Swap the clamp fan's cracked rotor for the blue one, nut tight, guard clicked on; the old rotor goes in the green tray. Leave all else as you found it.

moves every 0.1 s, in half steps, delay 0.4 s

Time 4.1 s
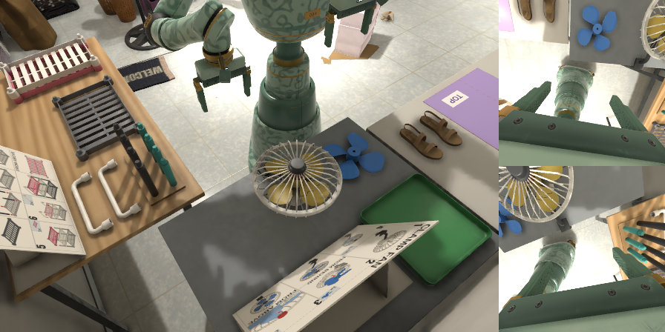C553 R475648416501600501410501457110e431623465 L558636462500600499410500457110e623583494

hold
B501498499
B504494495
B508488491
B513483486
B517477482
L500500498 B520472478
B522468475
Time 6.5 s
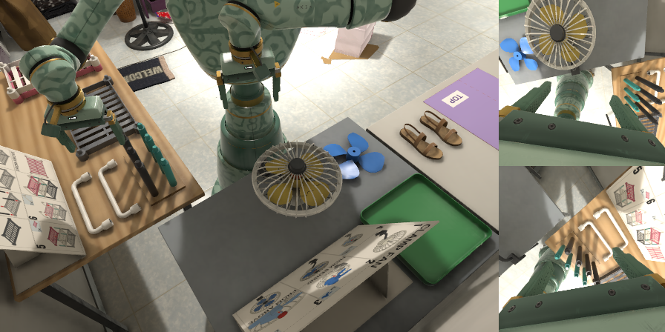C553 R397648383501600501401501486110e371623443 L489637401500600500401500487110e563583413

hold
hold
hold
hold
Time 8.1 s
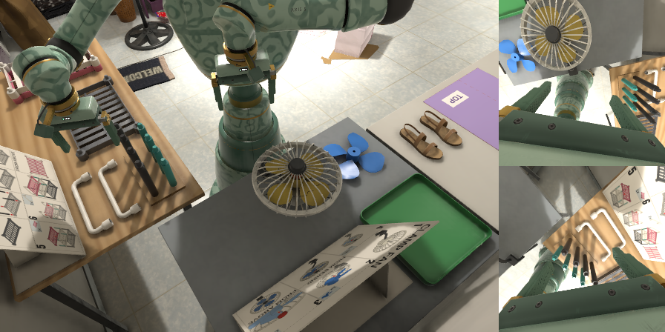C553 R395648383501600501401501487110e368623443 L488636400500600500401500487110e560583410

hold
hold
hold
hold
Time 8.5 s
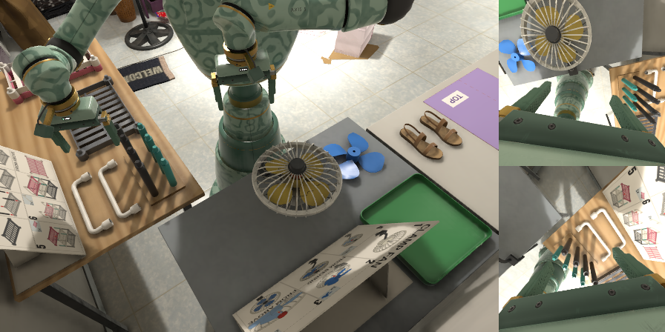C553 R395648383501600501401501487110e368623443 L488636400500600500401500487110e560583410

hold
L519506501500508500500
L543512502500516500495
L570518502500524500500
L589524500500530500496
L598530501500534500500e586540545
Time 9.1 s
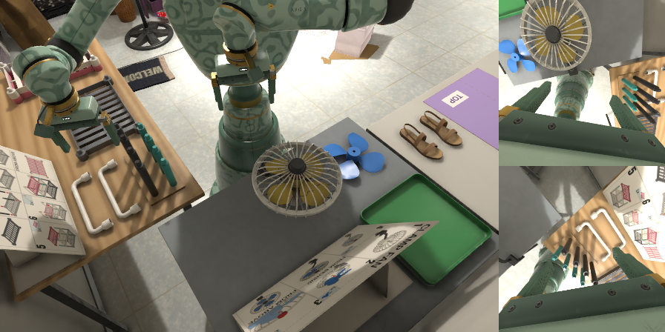C553 R395648383501600501401501487110e368623443 L488637400500600500401500488110e560583410

L600530501501536498496e587542553
L600530501501536498500
L600530501501536498496
L602528502500536500500
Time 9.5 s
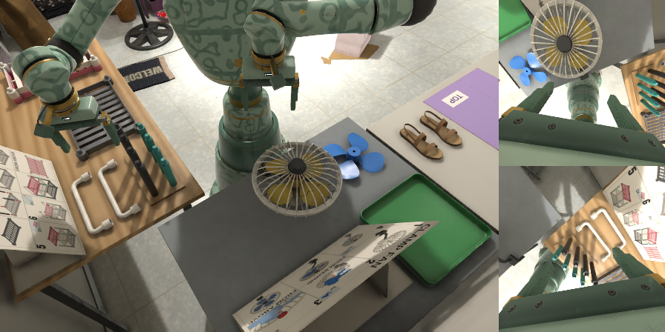C553 R395648383501600501401501487110e368623443 L504641400499600499400499508101e573587415

L602528502500536500496
L600530501500536497500
L600530501500536497496
L600530501500536500500e546512573
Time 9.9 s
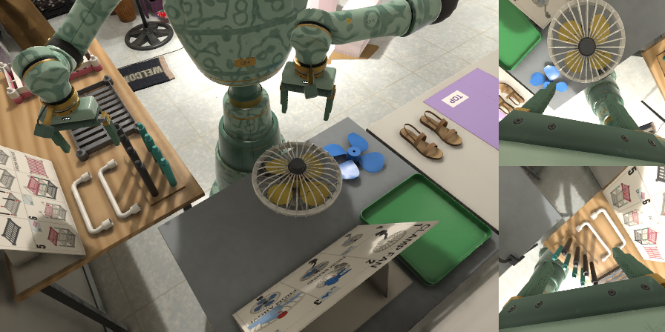C553 R395648383501600501401501487110e368623443 L526648400499600500406499535093e591595428

L600528501500536500497e538508570
L599528500501536498500
L590526501498532499500
L569520500498526499500
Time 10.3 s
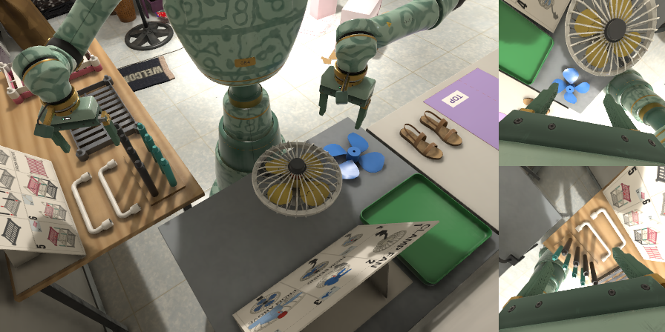C553 R395648383501600501401501487110e368623443 L548654400500600500419500559085e605598443

L546512501500518500500
L522506501500508500500
L507500500498502499497
L500498500498500499497
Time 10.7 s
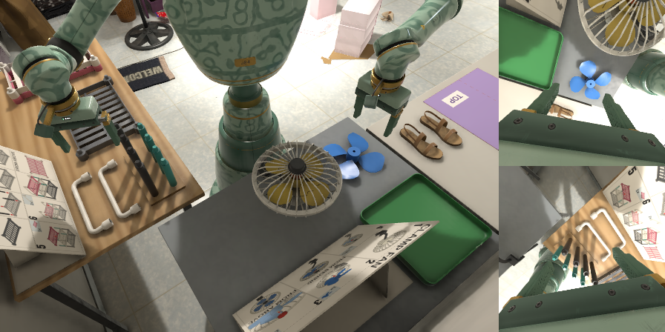C553 R395648383501600501401501487110e369623443 L569661400500600500436500577082e612599457

hold
hold
hold
hold
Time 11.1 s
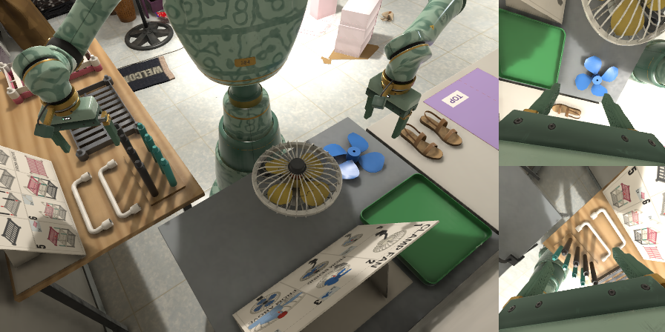C553 R395648383501600501401501487110e369623443 L573662400500600500441500581079e614598461

hold
L497498500
hold
hold
L500500500
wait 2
R500500500500498500500
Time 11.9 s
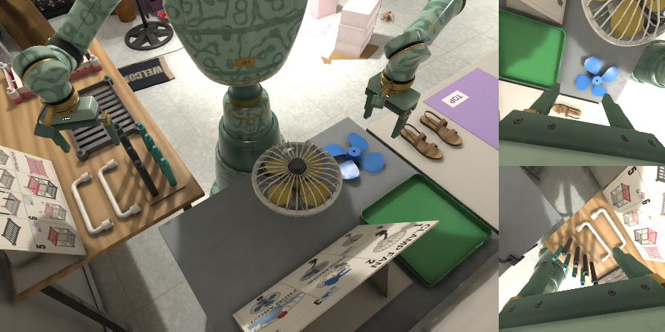C553 R395648383501600501401501487110e369623443 L573661400500600499441501581079e614598461

R501504496498496503500
R501508491496490505500
R501512486494486508500
R501516481492480511500
R503518475492474514500
R508520469490470517500
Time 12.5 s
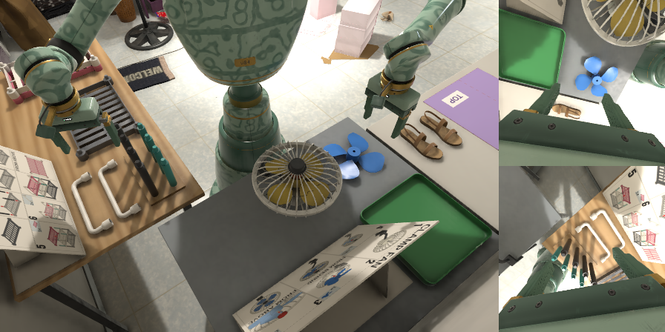C553 R396649382499600500401499484110e369623443 L573662400500600499441501581079e614598460

R511520461486464519500e517514490
R517520456485458521500e520514490
R525518449482452524500e525516489
R535516441480448528500e531520488
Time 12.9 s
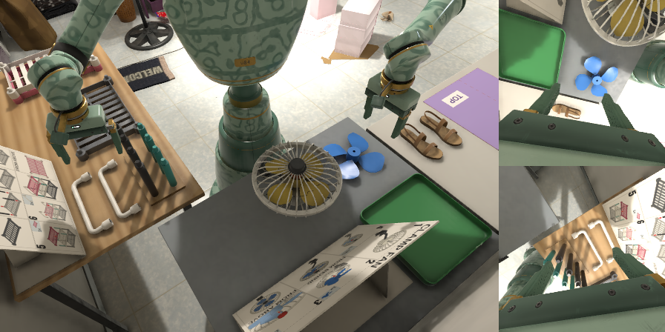C553 R396653377491599494406489468110e372625441 L573662400500600499441501581079e614598460

R546510437478444531500e535522486
R559504432475438531500e537520487
R575496426473432535500e539520486
R593486426469428537500e545520486
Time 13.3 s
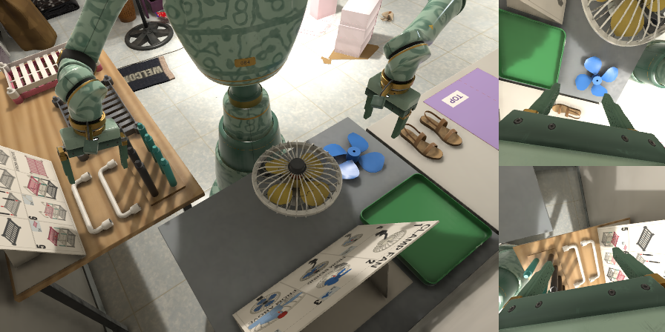C553 R400657367479595477425469442110e376628438 L573661400500600499441501581079e614598461

R612474428465426539500e545518486
R628464432461424541500e545516486
R645452439454424543500e546514484
R658438452450424545500e547512482
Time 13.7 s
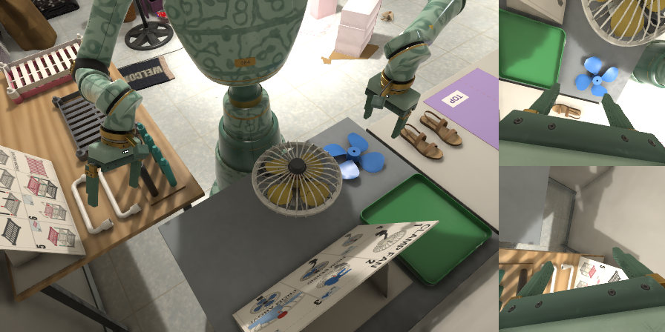C553 R415658351475582449469443424110e384632435 L573662400500600499441501581079e614598460

R669424464446424545500
R674414480440426543500
R677406497435430542500
R676398516432432540500
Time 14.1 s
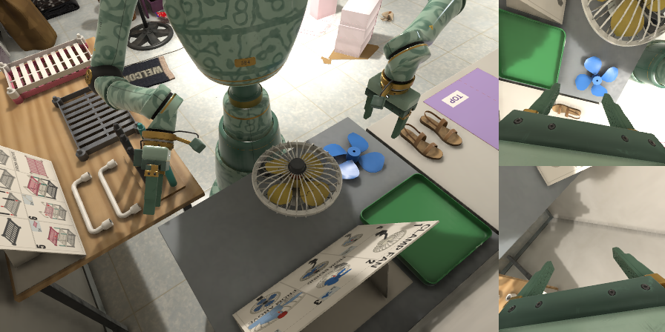C553 R443649337490555417530422445110e395636431 L573662400500600499441500581079e614598460

R672398535427434539500e540492475
R665402552426436538500e542490476
R658412572426438538500
R648428589426440538500
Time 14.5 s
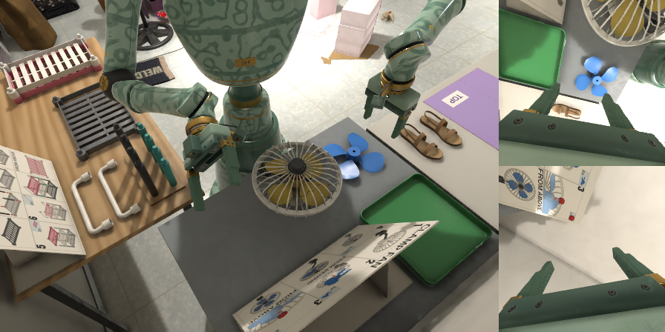C553 R481631334527517405570429507110e405636425 L573662400500600499441501581079e614598460

R637450604426440538500
R626474616425438539500
R610500624428438542500
R594524627428440545500
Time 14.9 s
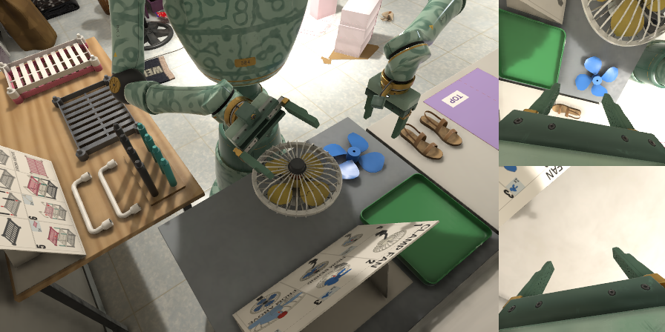C553 R516611346567483428567471569110e414633419 L573662400500600499441501581079e614598460

R573544622428442545500
R552564612430442546500e536470477
R532578599434444546500e537470480
R512590583436446548500e534468480
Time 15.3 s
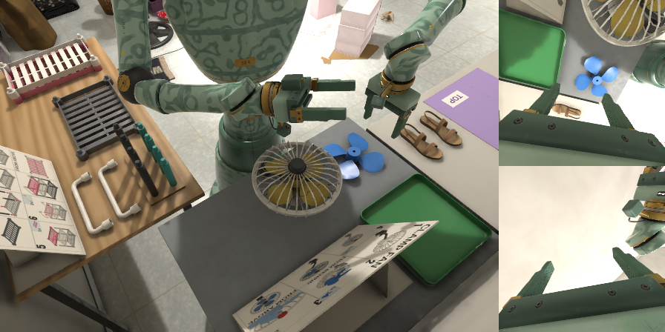C553 R542607371595481476529533590110e422628413 L573662400500600499441500581079e614598460

R495596565439448547500e532466479
R478596544443450548500e531466481
R465592524445452549500e532466483
R455584507446456547500e531468485
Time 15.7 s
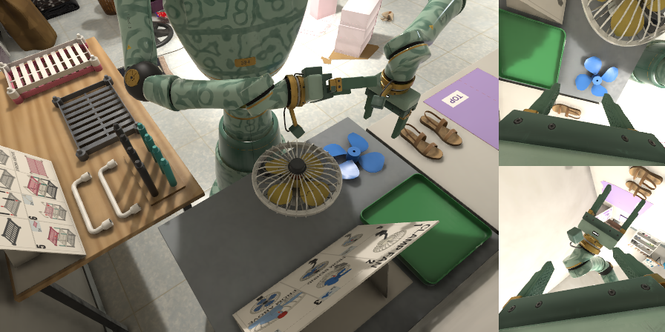C553 R552622394597513520477575562110e430622409 L573662400500600499441500581079e614598460

R449574493450460545500e527468487
R442562481456462544500e527470490
R439552471460466542500e526472492
R443540463461470541500e522474494
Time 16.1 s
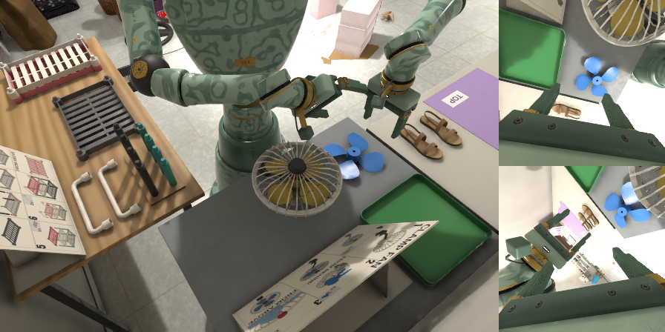C553 R547642403574557537436576511110e436616405 L573662400500600499441500581079e614598460

R445528460465472539500e522476494
R449520458470476535500e521478495
R453512459473480530500e515482496
R460504464476482527500e514484498
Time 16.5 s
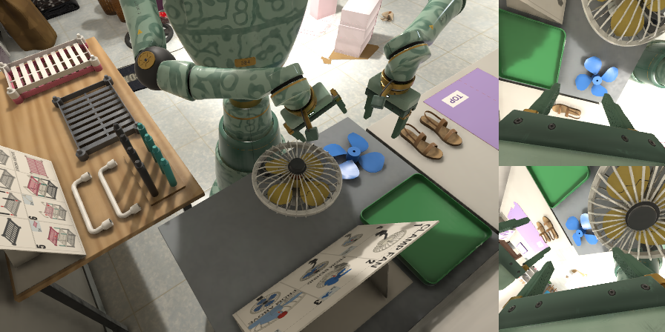C553 R535656398542586528419549470110e441610403 L573662400500600499441500581079e614598461

R466500468481486523500e513486499
R471498472483490520500e510488500
R478498479487492515500e508492499
R486496485490494510500e506494499
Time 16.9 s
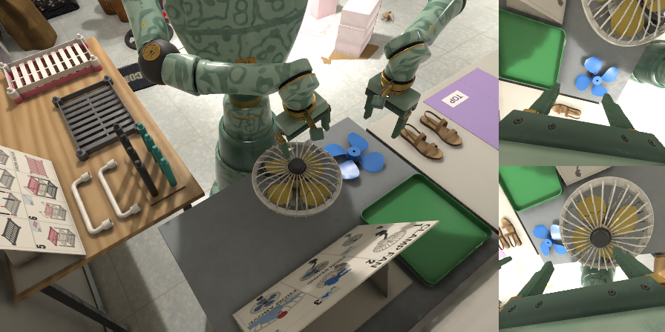C553 R524660389515598512418519447110e445605402 L573662400500600499441500581079e614598461

R491498491495496506500
hold
hold
hold
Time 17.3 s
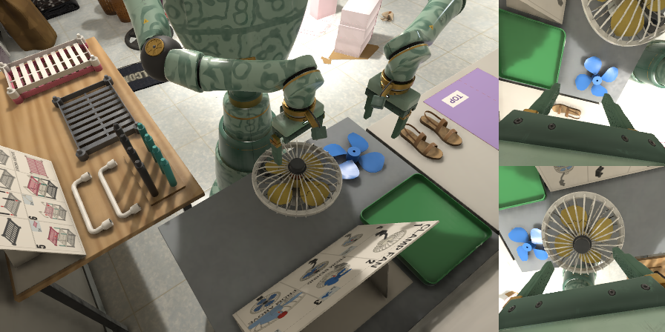C553 R518660383502600501421502439110e447603402 L573662400500600499441500581079e614598460

R500498500
R500496500e498502496 L500498500e501504498
Re496506495 Le502506497
R499498502e496510492 Le502510497
Re497510490 L499498502e504512498
Re497512488 Le505516496
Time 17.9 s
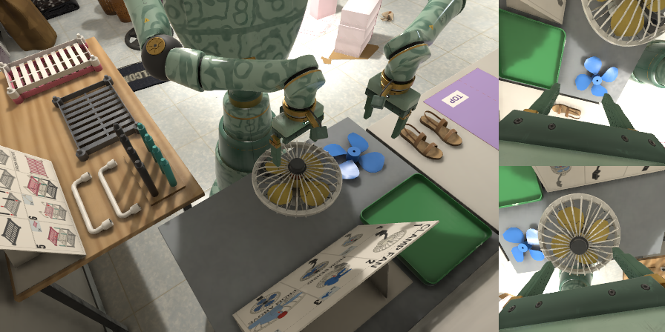C553 R518660382500600500421500438110e448602402 L573662400500600499441500581079e614598461

Re497514488 L500496500e505518496
R500498500e498516486 Le505520496
Re496516485 Le506520495
Re497516483 Le506524495
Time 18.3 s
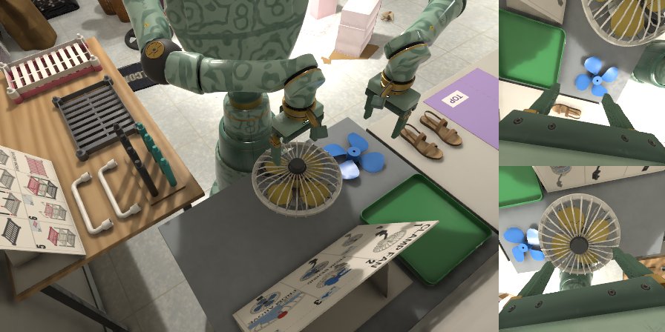C553 R518659382500600500421500438110e447604400 L573662400500600499441501581079e614600460

R500498500500500500500e497514483 Le505524494
Re497514483 Le506522492
Re499516484 Le506524492
Re499514484 L499500502e506526492
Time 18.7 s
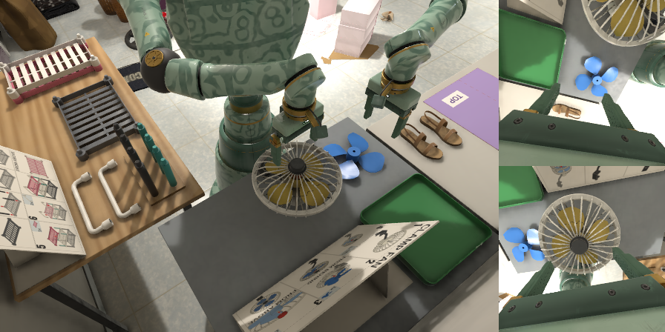C553 R518659382500600500421500438110e447608397 L573661400500600499441501581079e616604460

Re500512483 Le504524491
Re501512486 Le504522491
Re499512487 L500500500e504522491
Re501510488 Le503518492
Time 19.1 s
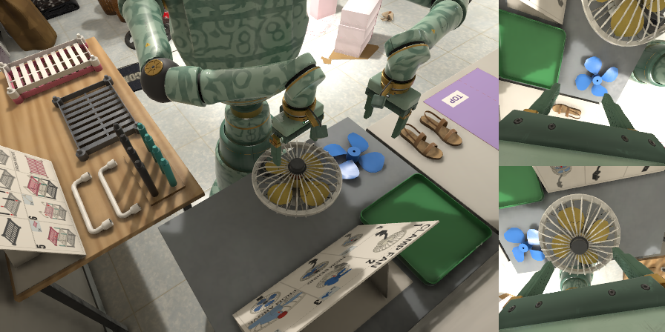C553 R518659382500600500421500438110e446611393 L573661400500600499441501581079e617610458

Re501508491 Le503516492
R500500500 L500502500
R499502502e501504496 Le501508496
hold
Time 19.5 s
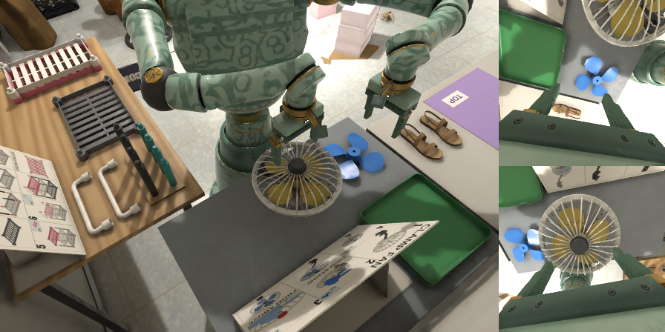C553 R518659382500600500421500438110e446614390 L573661400500600499441501581079e618614457

hold
hold
hold
hold
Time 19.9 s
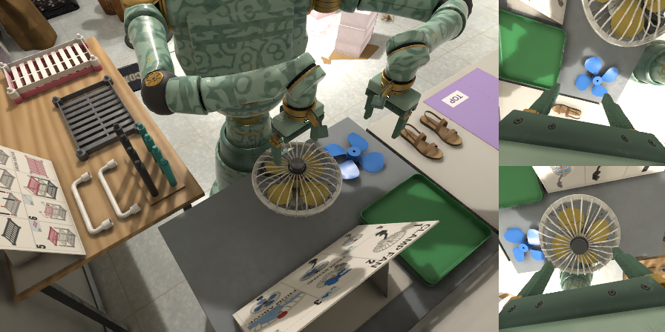C553 R518659382500600500421500438110e446615388 L573661400500600499441501581079e619617456

hold
R502514501500500500482 L499500502502528501500
R503530502500500500460 L499498502502558501500
R504542501500500500466 L500500500500584500500
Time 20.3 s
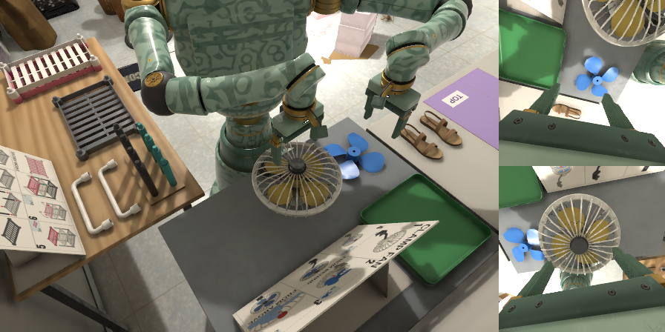C553 R518659382500600500421500438110e446615388 L573662400500600499441501581079e619617456

R506548502498500499486 L500500500500602500500
R504546501 L499500502500608500500
R502538501 L499498502500606500500
R500530500 L500498500500592500500
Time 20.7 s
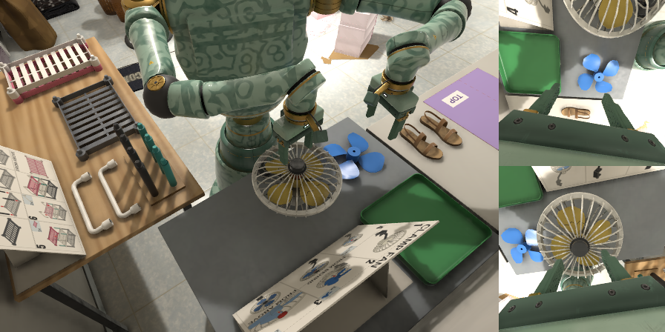C553 R518664382500600500421500438059e447617388 L573661400500600500467500594079e619618456

R500524500 L500500500500570500500
R499514502 L500500500500540500500
hold
L499500502
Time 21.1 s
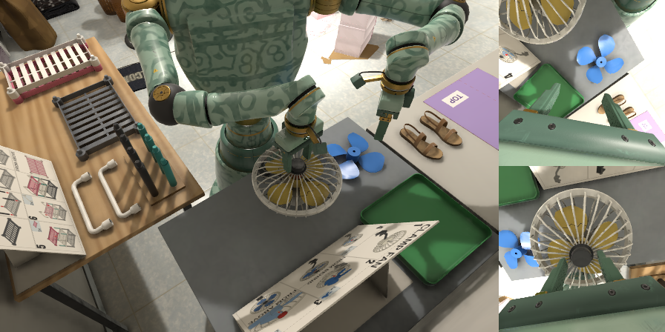C553 R519673382500600500421500438056e447624390 L573661400500600500543500590079e618621455

R500500500500500500460 L499500502
R500500500500500500460
R500498500500500500460
R498504499500500500490
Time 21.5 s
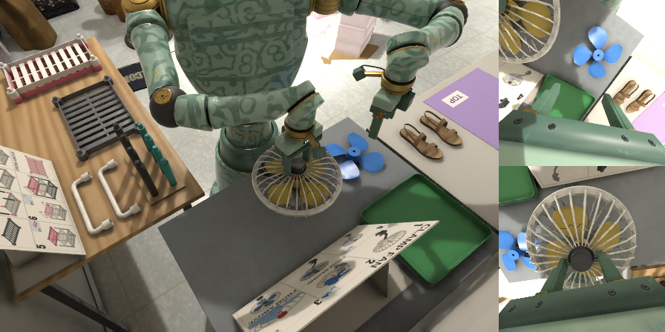C553 R519676382500600500421500438056e447626390 L573661400500600500565500576079e618622455

R500504500500500500490
R500504500500500500490
hold
hold
hold
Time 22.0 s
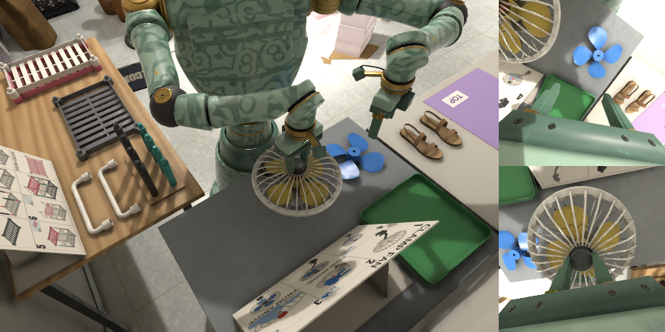C553 R519675382500600500421500439036e447626390 L573662400500600500564500577079e618622455

hold
R500492500 L500500500500526500500e498512499
R500478500 L500500500500556500500
R500452500 L499498502500580500500
R494440498e497466493 L498498503500596500500
R468442482 L499500502500602500500
R443454463 L500500500502604501500
R420474450 L498498499502604501500
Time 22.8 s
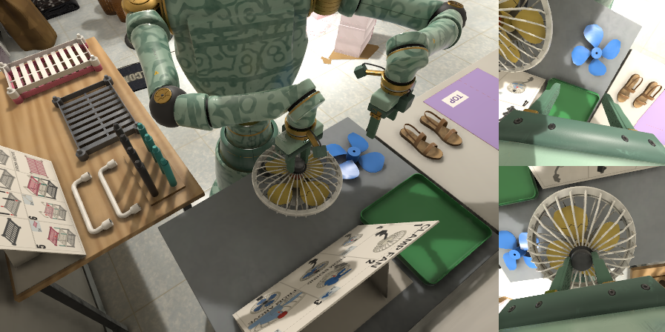C553 R519673382500600500421500439036e447625390 L573662400500600500578500562079e618624455

R411492443502500501500 L498500499500602500500e497508498
R409498442 L499500502500604500500e500500500
R409500444 L500498503500600500500e502498504
R408500443 L502500501500586500500
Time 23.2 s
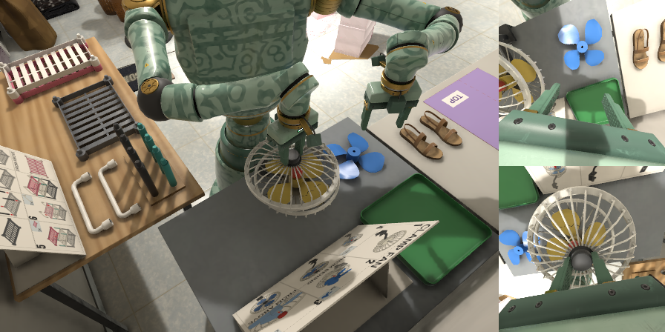C553 R513662378501600499421500438036e441618387 L573662400500600500600500492079e617628455

R409500442e436512506 L497500500500568500500
R409500442e443514508 L482502494502544501500
R409500442 L464506489500528500494
R412498444 L442512481500526500500
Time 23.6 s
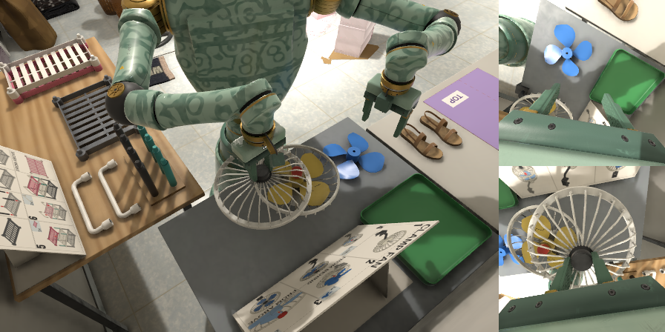C553 R494661365501600500421501438036e425618385 L573662400500600500566500425079e616629455

R419500449 L426516476500530500494
R436500462 L416516474500534500500e456516431
R459498475 L414516472500536500495e452514430
R479498488 L414516472499536502500
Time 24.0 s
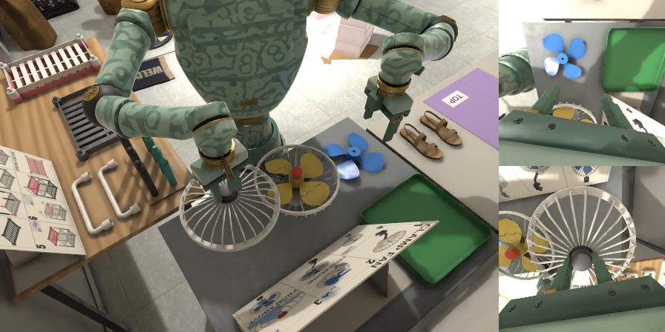C553 R474661352501600500421501438036e411621387 L569662399500600500533500406073e614632451

L414518472499536502495
L413518474499536502500
L414516472499536502495
L416516474499536502500
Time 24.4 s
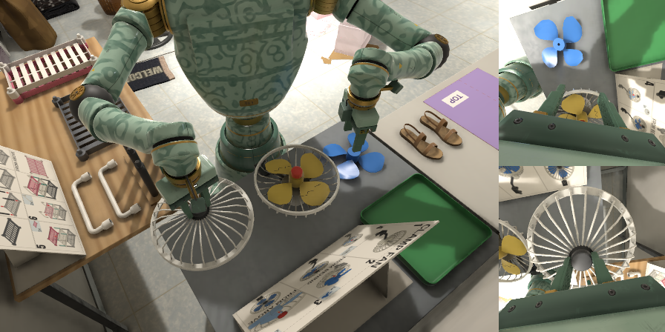C553 R460661343501600500421501438036e405621388 L552666393501600500508500400062e605636436

L422516475499534502500
L440512481499526502500
L459506488499516502500
L481502496e476512495
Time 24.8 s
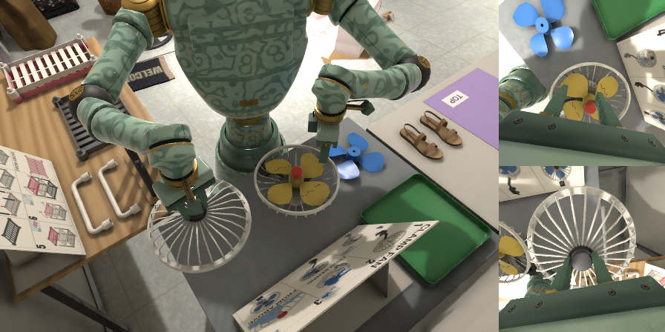C553 R460661343500600500421500438036e405621388 L533670387500600500481500402052e590641424

L496500499498502499500
L500500500
hold
hold
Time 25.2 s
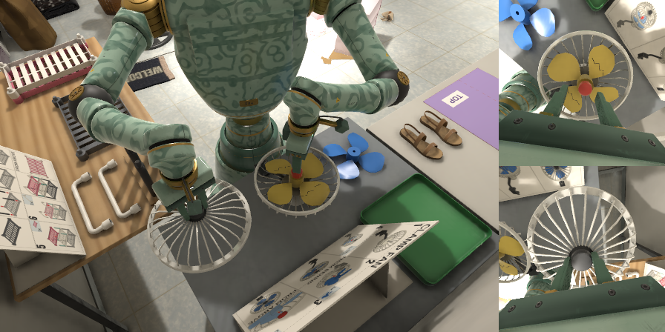C553 R460661343500600500421500438036e405621388 L520673382500600500462500408052e578644417

hold
hold
hold
hold
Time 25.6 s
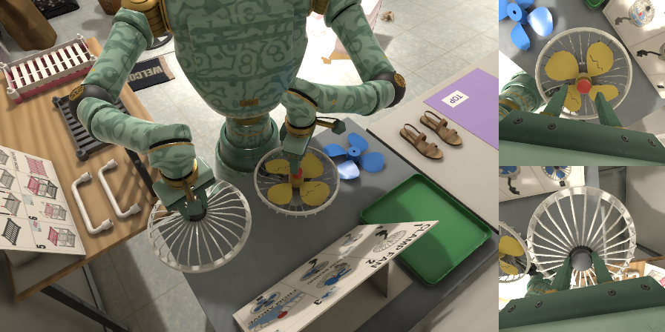C553 R460661343500600500421500438036e405621388 L519673382500600500461500408052e576645417

L500500503
hold
L502498501
L502498501
hold
L500502500500500500495
L498512496
L496522492
L496528492
L496530495
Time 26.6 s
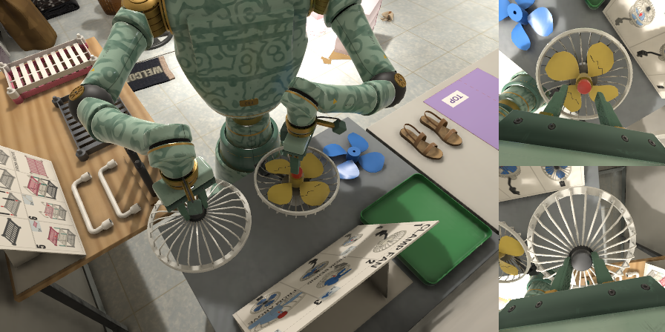C553 R460661343500600500421500438036e405621388 L519673382500600500461500408052e577645417

L498528499499500502500
L500522500499500502497
L500512500500500500500
hold
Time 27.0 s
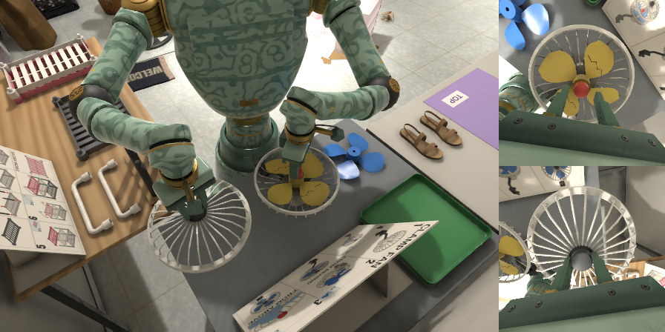C553 R460661343500600500421500438036e405621388 L518678380500600500461500408047e574649419

hold
L500498503500500500460
L500498503500500500460
L498498496497500500490
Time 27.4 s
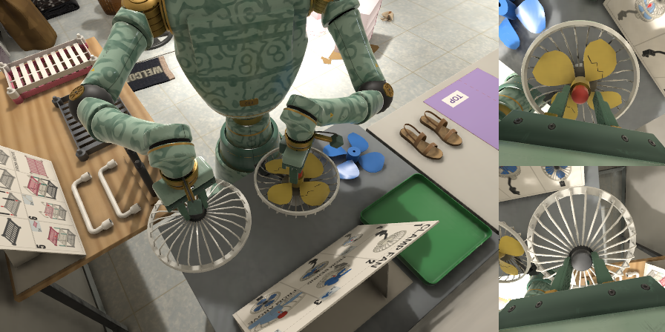C553 R460661343500600500421500438036e405621388 L518682380500600500461500408044e572654421

L498498496497500500490
L500498497500500500490
hold
hold
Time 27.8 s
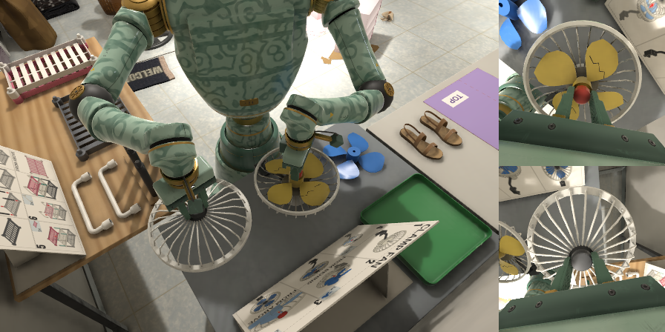C553 R460661343500600500421500438036e405621388 L519682381500600501461501408029e572654421

hold
L498498496
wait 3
L498498496497474500500
L498498496497444500500
L498498496498418499500
L498498496498402499500
L498498496498396499500
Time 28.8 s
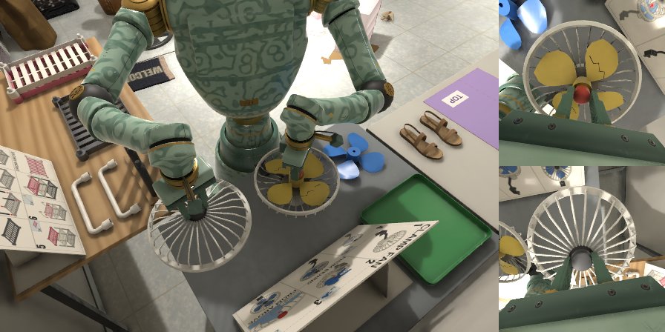C553 R460661343500600500421500438036e405621388 L519682381500600501461501408029e573654421

L499498494498394499500
L499498494498392499500
L499498494498394499500
L499498494498394499500e509476491
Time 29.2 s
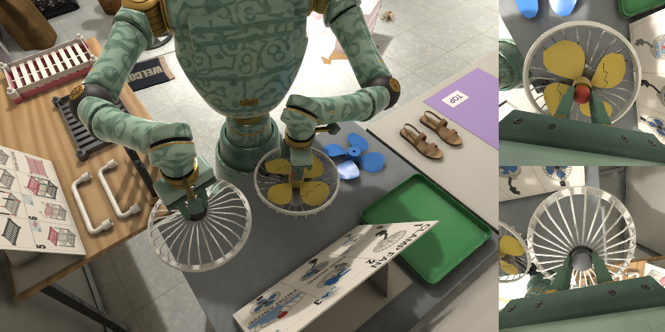C553 R460661343500600500421500438036e405621388 L519682381500600500515500401029e576650420

L499498494498394499500
L499498494498392499500
L500498493498392499500
L500498493500394497500e506474492
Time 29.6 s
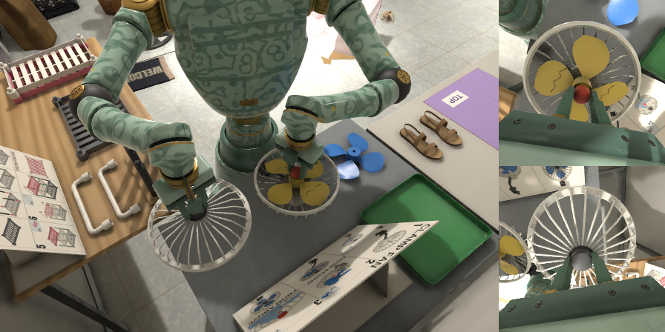C553 R460661343500600500421500438036e405621388 L518682381500600501580501441029e580643417

L500498493500394497500
L502498494498394496500
L502498494498394496500e503476492
L502498494500392497500
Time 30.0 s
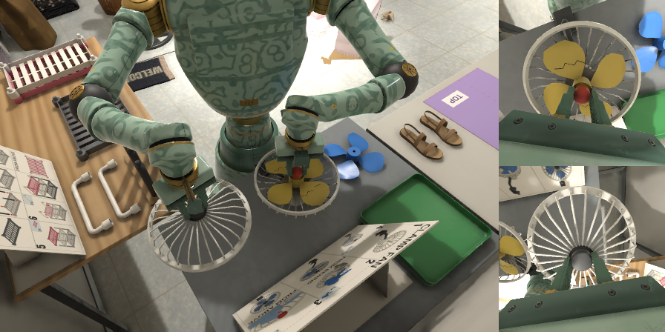C553 R460661343500600500421500438036e405621388 L518682381499600501599501516029e582637416

L502498494500394497500
L502498494500394497500
L502500494500394497500
L502500497501394498500e501480496
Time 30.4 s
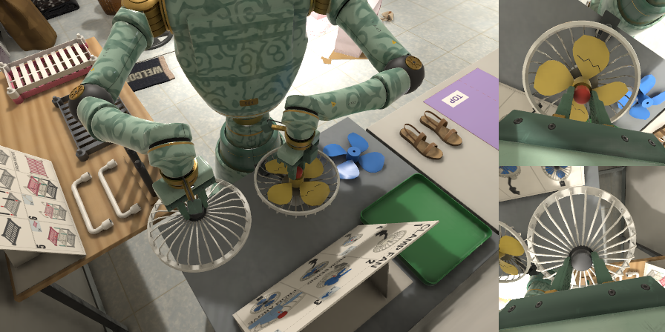C553 R460661343500600500421500439036e405621388 L518682381499600500559500581029e583632415

L502500497501392498500
L502500497501392498500
L502500497500394500500
L502500497500394500500
